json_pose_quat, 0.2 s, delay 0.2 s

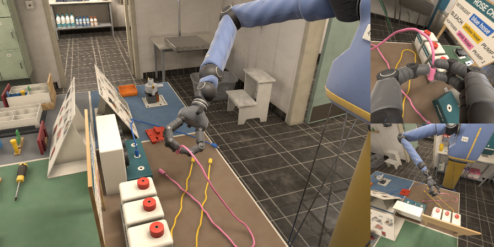R 691 -181 211, 61 65 -45, 79 -45 42, 7, tips 0 -16 158, 15 13 160, -15 15 159. Base. Camera 900 581 764, -26 -83 -49, -96 29 0
{"arm": {"position": [0.691, -0.181, 0.211], "rotation": [0.086, -0.677, -0.518, -0.515], "gripper": 0.007, "thumb": [0.000, -0.016, 0.158], "index": [0.015, 0.013, 0.160], "middle": [-0.015, 0.015, 0.159]}, "base": [0.000, 0.000, 0.000]}

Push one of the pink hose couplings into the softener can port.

{"arm": {"position": [0.745, -0.144, 0.230], "rotation": [0.102, -0.695, -0.337, -0.627], "gripper": 0.000, "thumb": [0.000, 0.001, 0.148], "index": [0.015, -0.001, 0.152], "middle": [-0.015, 0.000, 0.152]}}
